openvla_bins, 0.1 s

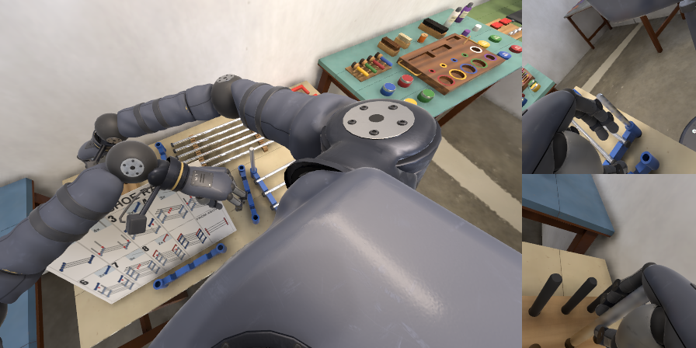R -505 -18 621, -16 49 86, -99 -11 -12, 8, tips 15 35 124, 24 58 125, 6 58 124, -9 41 57, -21 41 52. L -81 77 467, 17 49 85, -98 10 14, 32, tips 15 -23 124, 23 -70 125, 6 -70 126, -10 -40 66, -21 -39 59. Base. Head -50 63. Camera 684, 0 -45 -89

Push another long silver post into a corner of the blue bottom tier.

140 121 122 119 132 133 0 128 128 128 128 128 128 128 128 128 127 129 128 128 129 127 128 128 128 128 128 128 87 128 128 128 128 128 128 128 128 128 128 128 128 128 128 128 128 128 128 128 128
